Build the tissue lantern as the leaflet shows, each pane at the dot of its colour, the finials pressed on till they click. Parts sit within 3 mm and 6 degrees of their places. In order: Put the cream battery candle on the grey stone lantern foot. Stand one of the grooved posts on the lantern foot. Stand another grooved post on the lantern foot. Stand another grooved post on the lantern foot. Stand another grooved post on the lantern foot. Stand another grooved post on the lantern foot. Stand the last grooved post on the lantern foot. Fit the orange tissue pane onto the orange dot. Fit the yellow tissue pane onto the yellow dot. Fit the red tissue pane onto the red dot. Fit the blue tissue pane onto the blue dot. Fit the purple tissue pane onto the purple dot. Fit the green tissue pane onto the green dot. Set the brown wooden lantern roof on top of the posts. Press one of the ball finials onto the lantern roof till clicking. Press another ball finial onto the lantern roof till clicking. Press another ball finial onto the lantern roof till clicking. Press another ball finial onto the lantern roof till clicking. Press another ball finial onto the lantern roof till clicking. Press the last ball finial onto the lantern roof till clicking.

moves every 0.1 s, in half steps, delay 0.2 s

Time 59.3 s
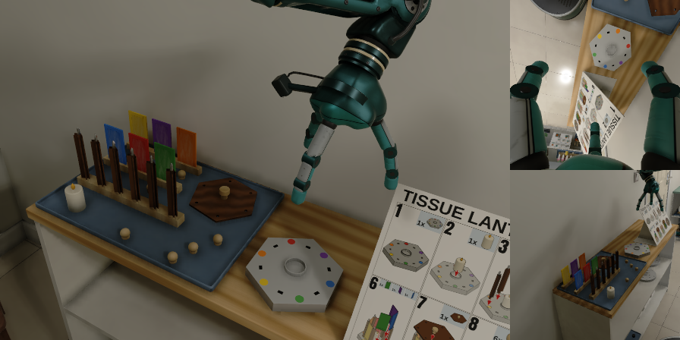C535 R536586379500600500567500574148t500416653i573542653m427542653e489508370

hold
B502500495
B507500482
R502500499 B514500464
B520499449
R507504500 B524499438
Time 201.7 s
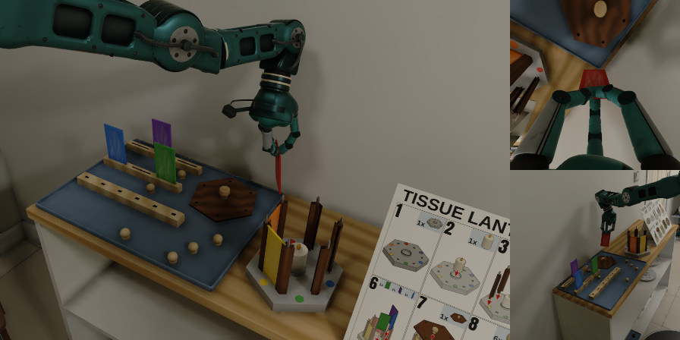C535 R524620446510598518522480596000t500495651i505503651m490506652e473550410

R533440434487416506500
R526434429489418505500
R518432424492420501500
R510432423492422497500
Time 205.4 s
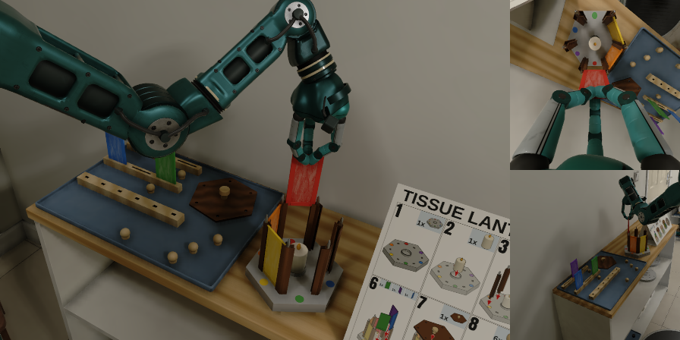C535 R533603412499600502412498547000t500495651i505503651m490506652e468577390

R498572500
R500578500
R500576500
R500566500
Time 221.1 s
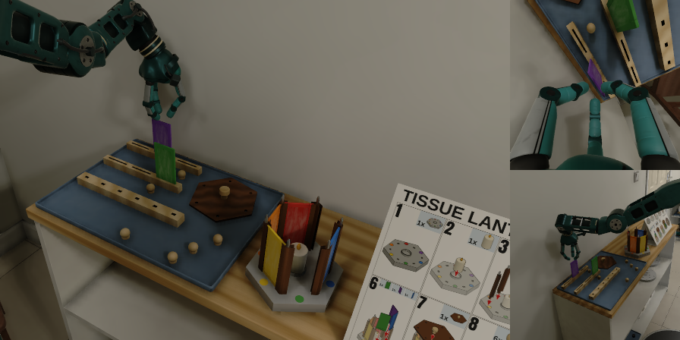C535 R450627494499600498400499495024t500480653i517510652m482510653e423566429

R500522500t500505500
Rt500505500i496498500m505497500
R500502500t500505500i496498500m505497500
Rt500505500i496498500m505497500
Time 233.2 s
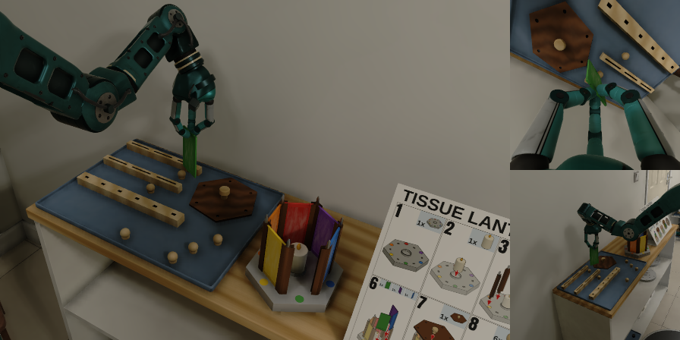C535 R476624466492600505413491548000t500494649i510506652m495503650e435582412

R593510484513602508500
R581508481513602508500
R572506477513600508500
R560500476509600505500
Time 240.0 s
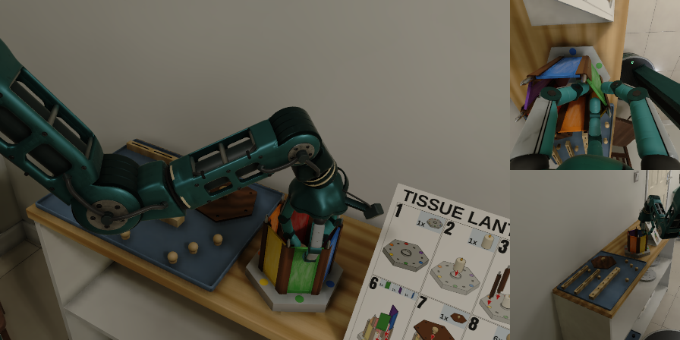C535 R533630384498600496414496449022t500481653i517510653m483510653e458593366

R483448538500488500500
R467452568500478502500t500495500i504502500m496502500
R451462596498468502500t500490500i508505500m492505500
R440478613498464502500
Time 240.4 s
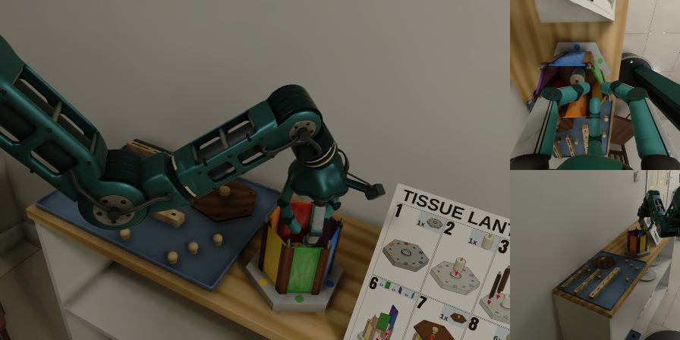C535 R532621387498600496416497445021t500481653i516509653m484509653e460591367

R436498618498462502500
R436520617498462502500
R439538611500464502500
R441554605503468504500
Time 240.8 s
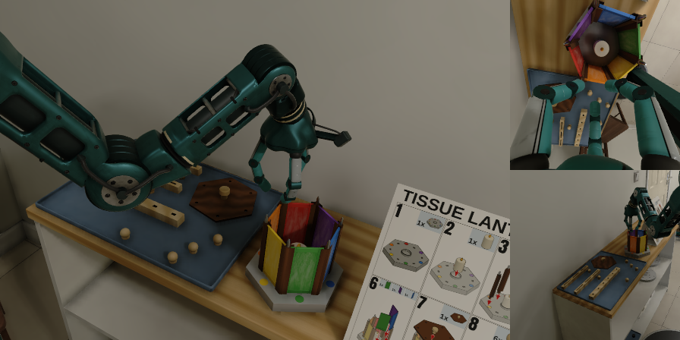C535 R520616410499600494433495426038t500472653i523514653m476514653e457591377

R442566601505472505500
R445574595506476503500
R445578592508480499500
R451578580508484499500
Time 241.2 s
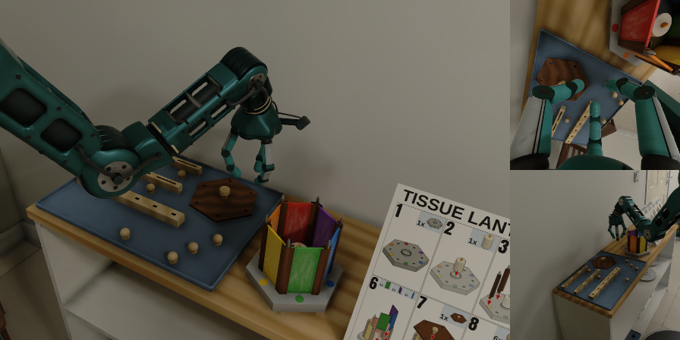C535 R505629436498600494455494411040t500472653i524514653m476514653e448593386

R457574565508486497500
R472560545506490497500
R485546524504496499500
R494528511
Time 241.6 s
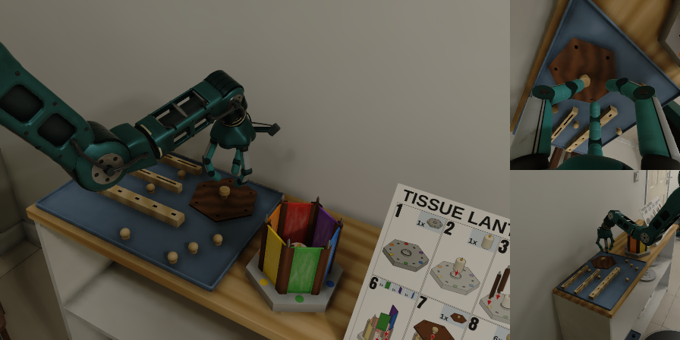C535 R496644451499600498466498406040t500472653i524514653m476514653e444593389

hold
hold
hold
hold
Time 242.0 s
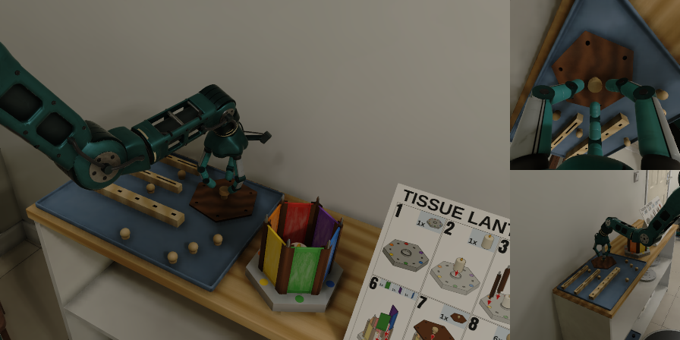C535 R494650454500600499468499405040t500472653i524514653m476514653e443594390

hold
R502514498
R504528499t500504500i497498500m503498500
R502528500t500506500i495497500m505497500
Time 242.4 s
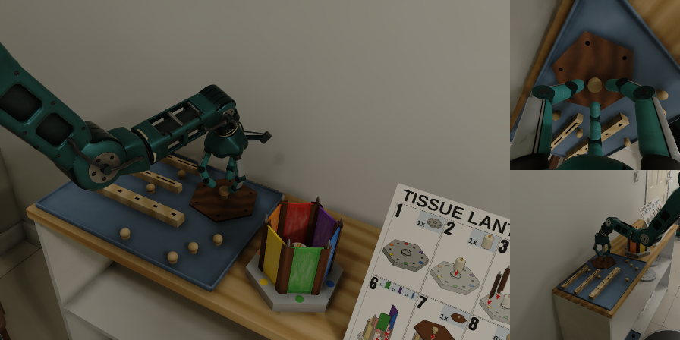C535 R494650454500600500467500405040t500472653i524514653m476514653e443594390

R500520500t500506500
R500512500t500506500i495497500m505497500
R500504500t500506500i495497500m505497500
Rt500506500i495497500m505497500
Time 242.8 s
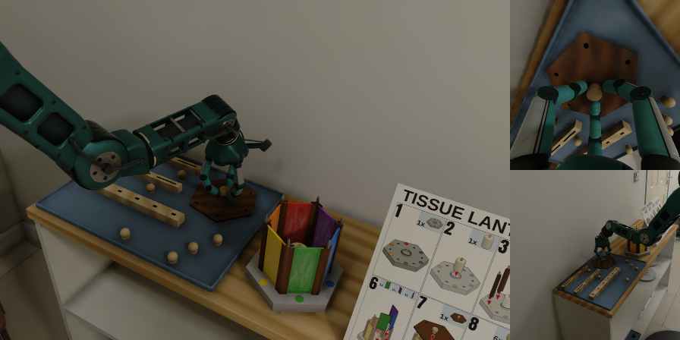C535 R494656454500600499467499405028t500478653i520511653m480511653e443594390

Rt500502499i495497499m505497499
Rt500503499i498499499m503498499
Rt500516492i482490489m518489489
Rt500528484i468482476m533481476
Rt500535475i460477463m541476462
Rt500532479i463478468m538478467
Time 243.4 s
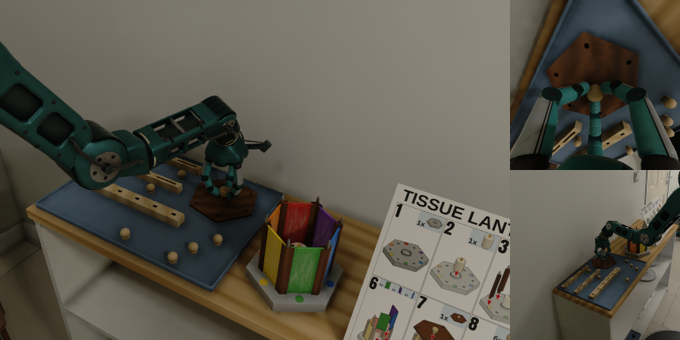C535 R494656454500600500467500405021t500482653i516509653m483510653e443593390

Rt500526484i469482476m532481475
R500496500t500524486i471483478m531482477
R500480500
R502458498
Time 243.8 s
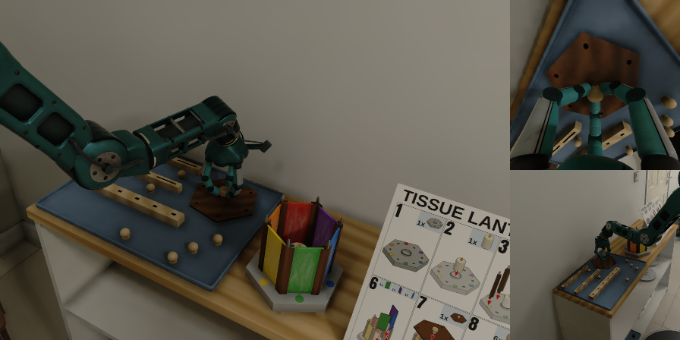C535 R494656454500600500467500405018t500484652i515508652m484509652e443594390

R512432485498498500500
R524410471496496499500t500526485i469482476m533481475
R534398456494494499500t500529482i466480472m536479470
R541398447492494499500t500532479i463479467m539478466
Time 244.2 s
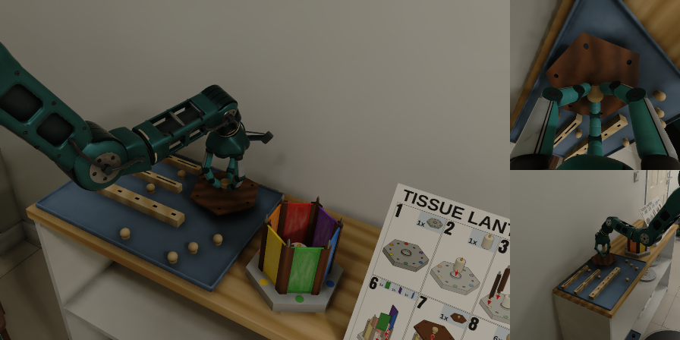C535 R496645452500600499468499405018t500484652i515508652m484509652e444593389

R547402438490496499500t500533477i461478465m540477463
R552408428490502497500
R555424419492510497500t500533478
R561438409496516499500
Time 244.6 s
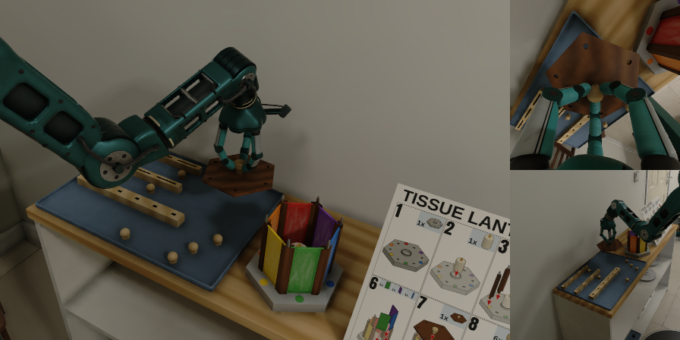C535 R504626442502600495471496404018t500484652i514508652m484509652e450591389

R566454402502522502500
R568468398506526503500
R566482398508528503500
R562494401508528501500
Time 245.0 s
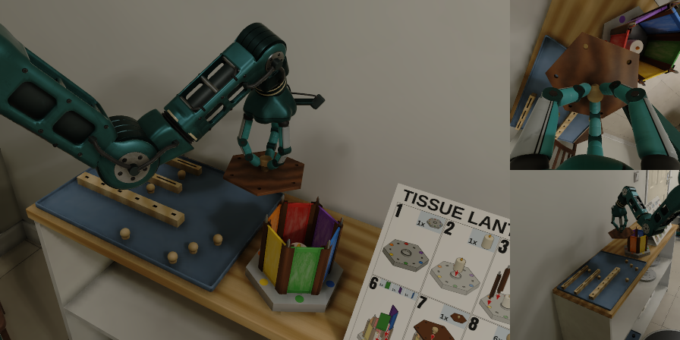C535 R517613423502600493461494408018t500484652i514508652m484509652e459587383

R551506418506524501500
R539512437504520499500
R523518463502512498500
R510522485
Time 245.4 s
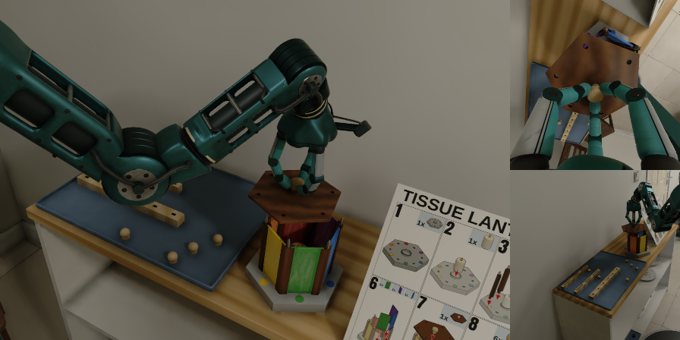C535 R531611401499600499442499419017t500485652i514508652m484509652e466586371

R503516496
hold
R498500500
hold
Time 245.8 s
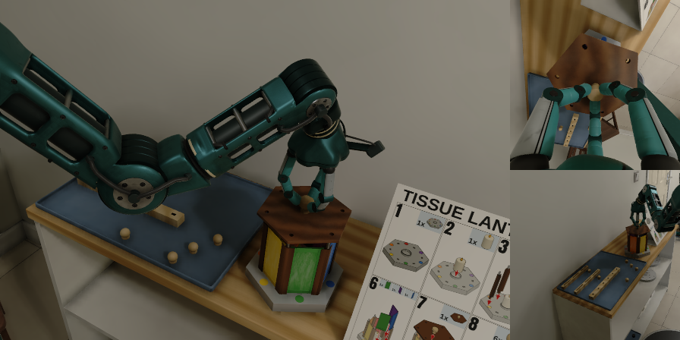C535 R533615398500600500439500421017t500485651i514508651m484509652e465587370

Rt500531479i462479466
Ri462479466
Ri461479466
Ri461479466
R500498500500502500500i461479466
R502500500500508502500i461480466
R506502503501512504500i461480466
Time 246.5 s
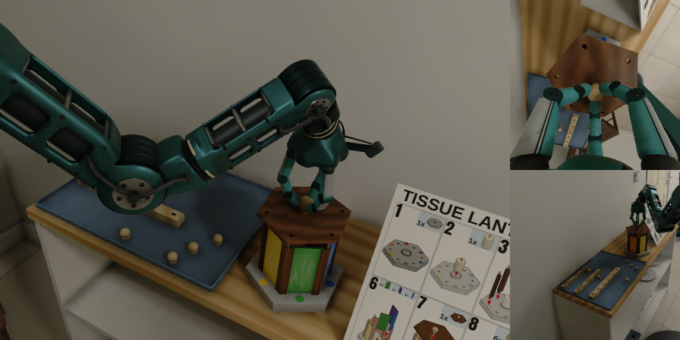C535 R533615398500600500439500421017t500485651i514508651m484509652e465587370

R504506503i461480466m541477463
R502508500i461480466m541477463
R500510500i461480466m541477463
R498510500i461480466
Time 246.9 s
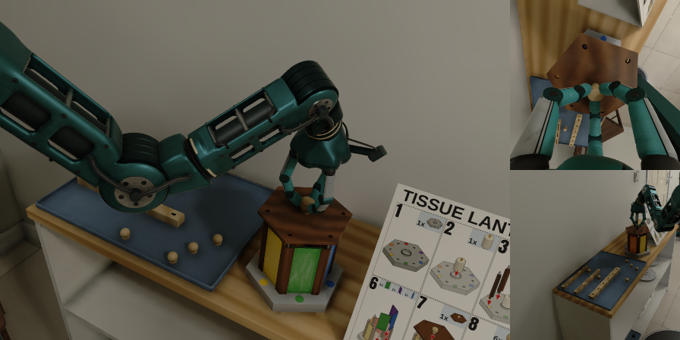C535 R534616398498600500434499425017t500485651i514508651m484509652e465586370

R498512500i461480466
R500512500i461480466
R500510500i461480466
R500510500i461480466
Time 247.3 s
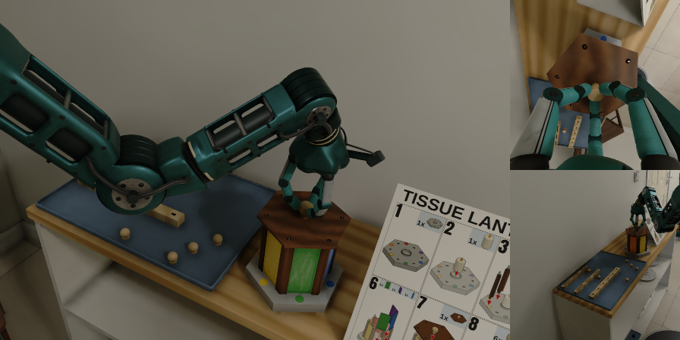C535 R534619398498600500434499424017t500485651i514508651m484509652e465587370

R500510500i461480466
Ri461480466
Ri461481466
Ri461481466m541477462
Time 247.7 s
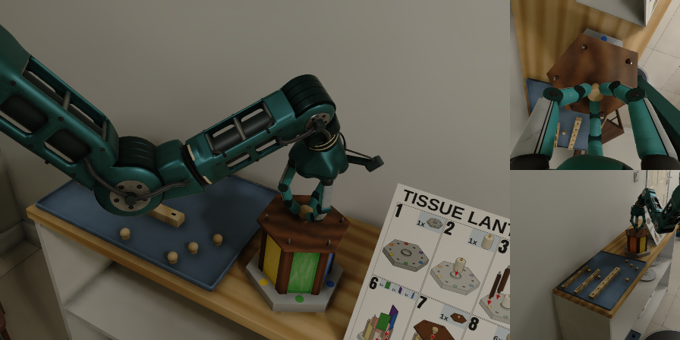C535 R534621398498600500435499424017t500485651i514508651m484509652e464588370

Rt499531480i461481466m541477462
R500502500t500524486i468485477m534481474
R500500500t500509496i488494494m513493494
Rt500499500i500500501m500500501
R500500500t500499500i501501500m499500500
Rt500498499m499501499
Rt500498499i501501499m499501499
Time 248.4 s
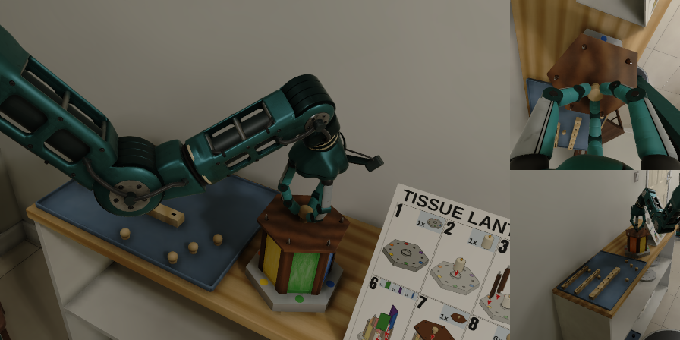C535 R534620398498600500435499424020t500483652i515509653m482510653e464588370

R500496500t500494499i505503499m496502499
R498480502t500493501i507504500m495503500
R491462505498498500500t500494501m496502500
R469460518496490497500m498501500
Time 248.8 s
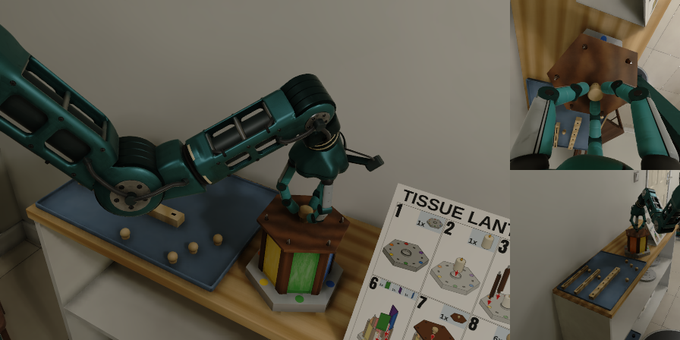C535 R534620398498600500434499424027t500479651i518511652m480512652e464588370

R443472533493480493500t500502501i498499501m503498500
R413502549491470493500t500503499i496497499m505497498
R393528558491464493500t500513495i484491493m516491493
R392556556493464495500t500502499i498499499m502499499
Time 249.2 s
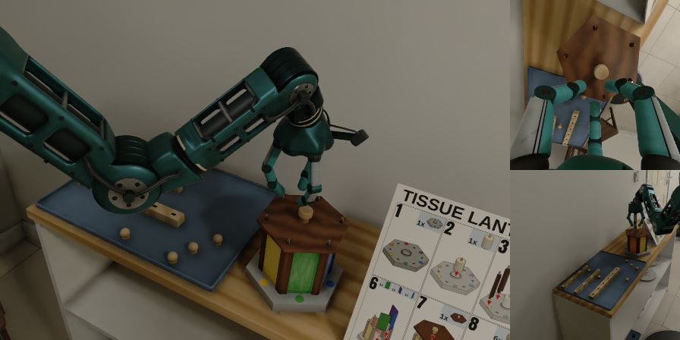C535 R522614404503600496445498416031t500477652i521512652m479512652e458591373

R401580547496466497500t500508497i490494495m510495496
R419600533501474504500t500494503i507504504m493504504
R436612524507482509500
R454608514509490509500
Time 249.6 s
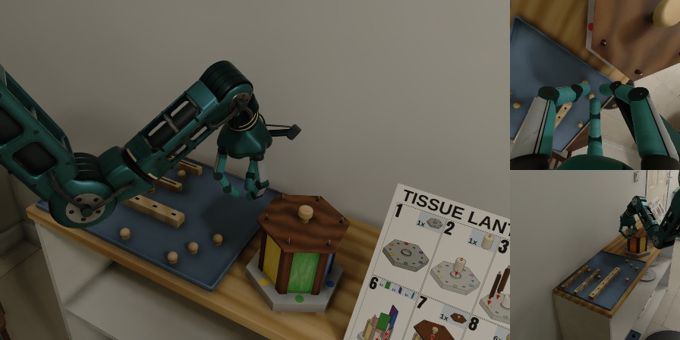C535 R503627414507600493466496406014t500483650i513507649m487507649e444599374

R467594508509496507500
R482570502505498505500
R492546499504500503500
R498522500
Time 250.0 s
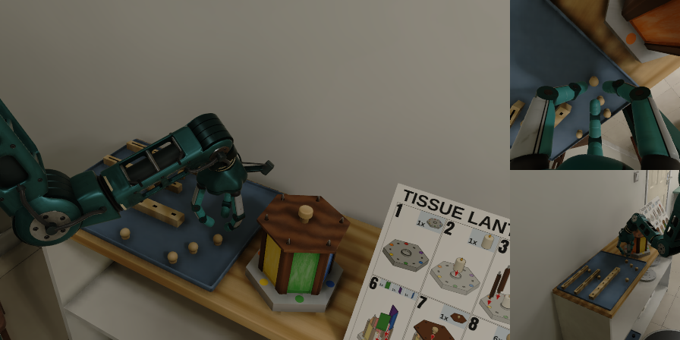C535 R493650417501600499472499404029t500477652i520511652m481511652e431604368

hold
hold
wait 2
R498512500
R498524500
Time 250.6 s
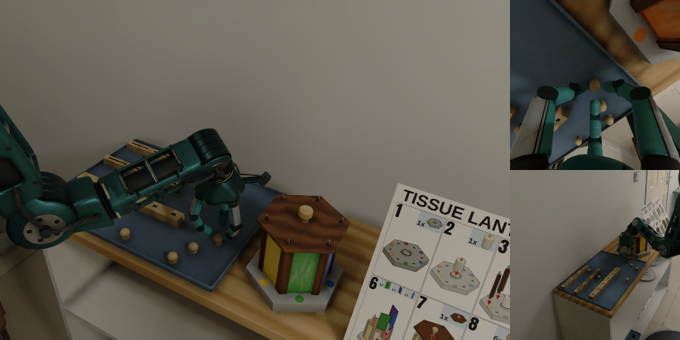C535 R493653417500600500472500404029t500477652i520511652m481511652e431604368

R498526500
R500520500t500503500i498499500m502499500
R500512500t500505500i496498500m504498500
R500506500i496497500
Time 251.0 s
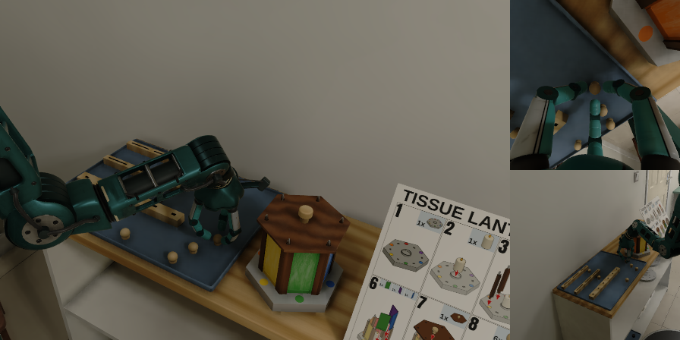C535 R493657417500600500472500404029t500477652i520511652m480511652e430604367

Rt500505500i496497500m504497500
Rt500505500i495497500m504497500
Rt500505500m504497500
Rt500501500i499499500m501499500
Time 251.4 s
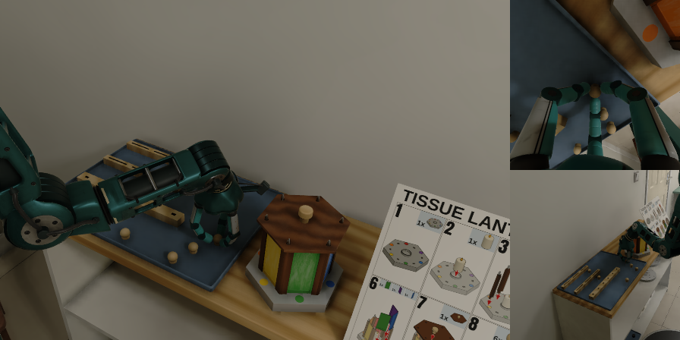C535 R493659417500600500472500404018t500483652i515509653m485509653e430604367

Rt500513493i483490490m517490490
Rt500525484i469482475m531482475
R500498500t500533476i461477462m539477462
R500478500i462478463m538478464
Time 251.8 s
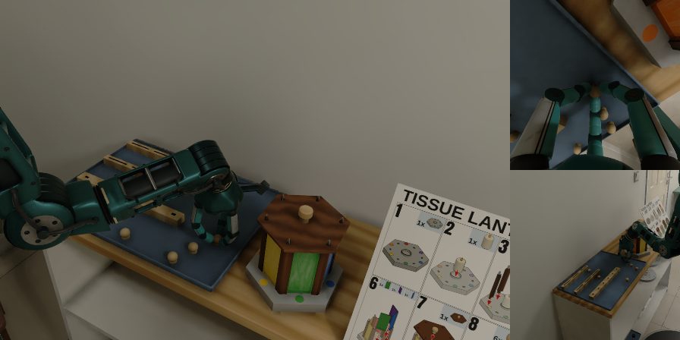C535 R493658417500600500472500404013t500486652i513508653m487508652e430604367

R502452498t500531478i463478465
R513418490498504500500
R525394479496510497500t500530479
R537382467496518497500
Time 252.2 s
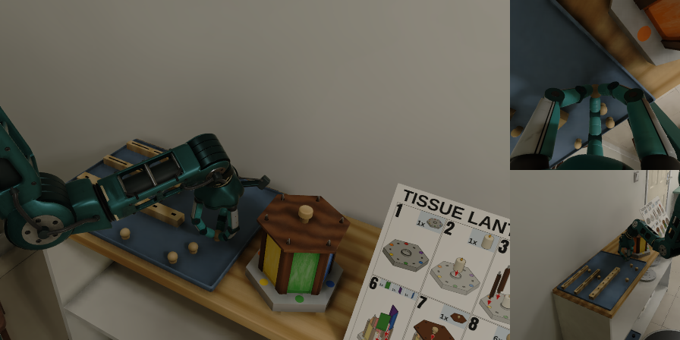C535 R493651416501600500472500404011t500487651i512507651m488507651e432604368

R548384456496524497500
R560396447498530500500
R566414442500534502500
R564442446504530503500
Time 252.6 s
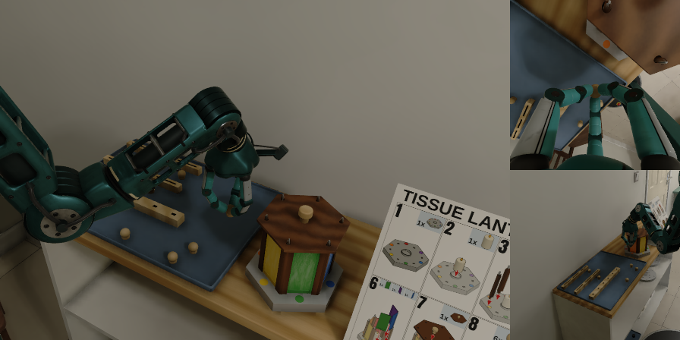C535 R500630410503600498461499408011t500487651i512507651m488507651e438601370

R553468455504526503500
R532496470502516502500
R516512486500508502500
R504514497500502500500
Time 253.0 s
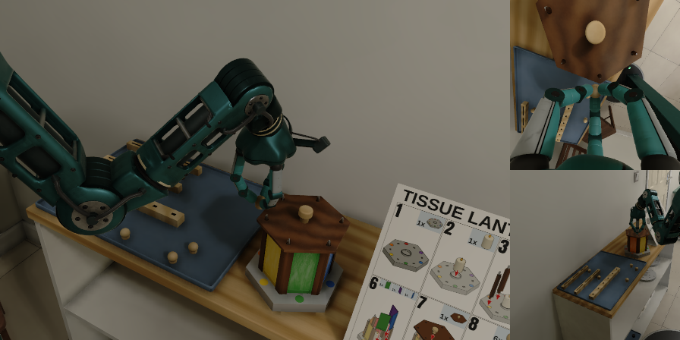C535 R513616399501600500441500419011t500487651i512507651m488507651e451596369

hold
hold
hold
hold
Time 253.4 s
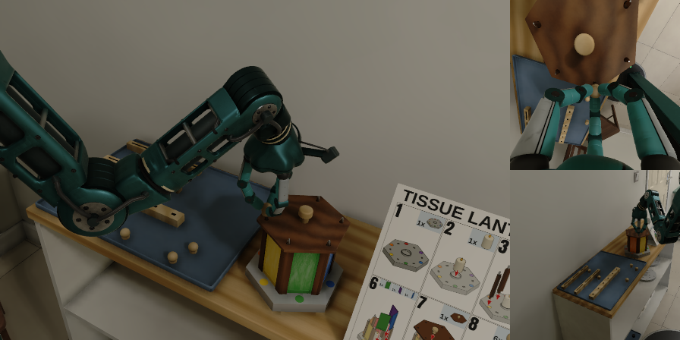C535 R515618397500600500439500421011t500487651i512507651m488507651e451596368

R502502502
R501502504
R501502504
R502504500
R500512500
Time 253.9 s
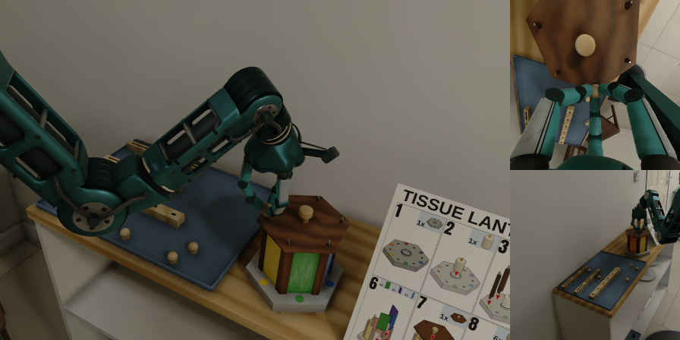C535 R516619397500600500439500421011t500487651i512507651m488507651e451596368

R498520500
R498524500
R498524500
R496526497
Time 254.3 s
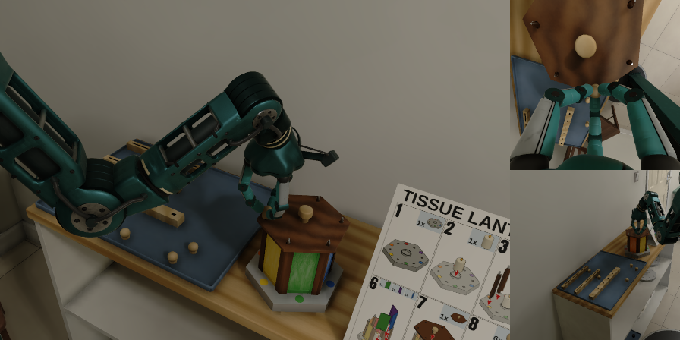C535 R516622397500600500439500421011t500487651i512507651m488507651e450597368

R496528499
R498528500
hold
hold
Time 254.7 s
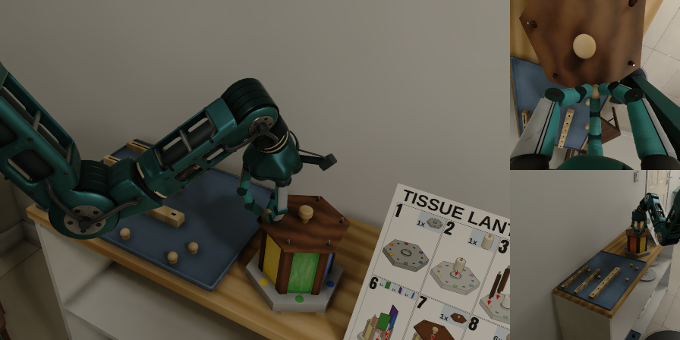C535 R516622397502600501439502421011t500487651i512507651m488507651e449597368

hold
R498514500t500517491i478488486m521488486
R500504500t500500499i499500500m501500500
R502502502t500499500i501500500m499500500
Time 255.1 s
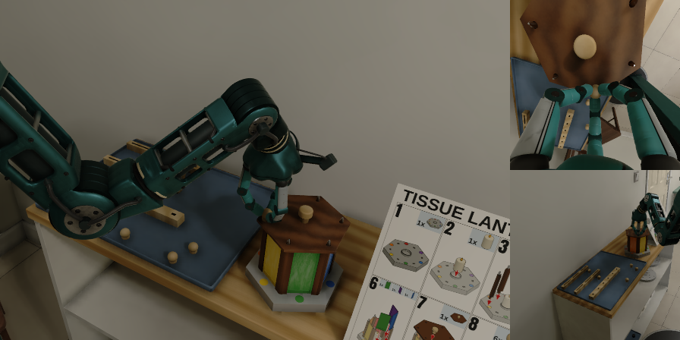C535 R516622397502600501439502421011t500487651i512507651m488507651e449597368

Rt500499500i501501500m499500500
Rt500499500i501501500m499500500
R498500498t500498500i501501500m499501500
R500484500t500492500i506504500m494504500
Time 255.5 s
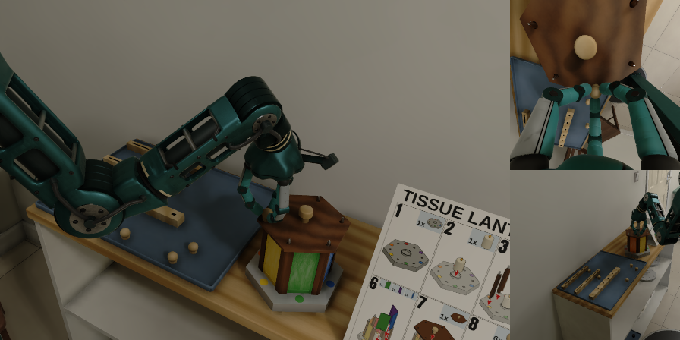C535 R516622398500600500439500421016t500485651i515508652m486508652e450597368

R500468500t500490500i507504500m492505500
R490470501t500493501m494503501
R471484502502498500500i503502501
R448512509502494500500
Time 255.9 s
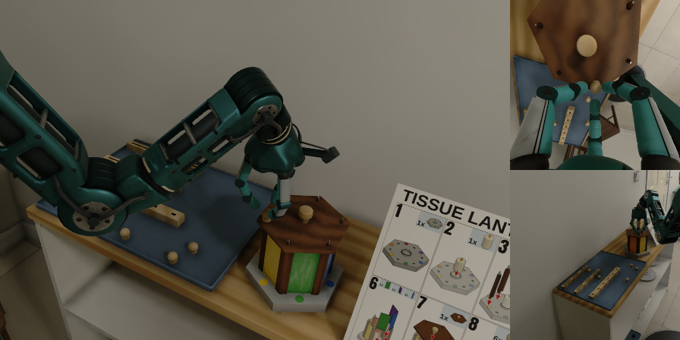C535 R516618397500600500439500421030t500476652i520511652m480512652e451596368

R431542517500488500500t500502500i499499500m502499500
R420568526498482502500t500503499i496498498m504498498
R417584531498480502500t500509497i489494495m511494495
R419592535500478502500t500502499i498499499m503499499
